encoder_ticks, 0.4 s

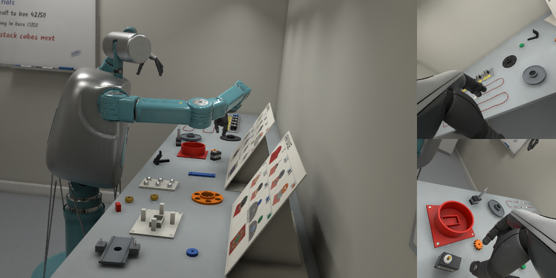R joints 104 18 -74 66 113 -83 -56, 576 -30 124, -1 1 -100, -25 97 1, 22, tips 15 20 124, 16 71 125, 7 44 74. L joints -61 78 138 113 105 -111 16, 311 481 314, 0 0 -100, -100 0 0, 96, tips 15 12 123, 21 -106 124, 4 -106 125. Torso joints 164. Base. Camera 77 -1732 533, 25 94 -24, 97 -24 7
3227,2251,1207,2796,3338,1108,1408,22,15,20,124,16,71,125,7,44,74,1359,2934,3616,3334,3243,785,2226,96,15,12,123,21,-106,124,4,-106,125,164,0,0,2048

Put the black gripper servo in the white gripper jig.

3207,2186,1185,2652,3365,994,1150,23,15,20,124,15,74,125,6,44,75,1359,2933,3616,3334,3244,786,2226,96,15,12,123,21,-106,124,4,-106,125,164,0,0,2048
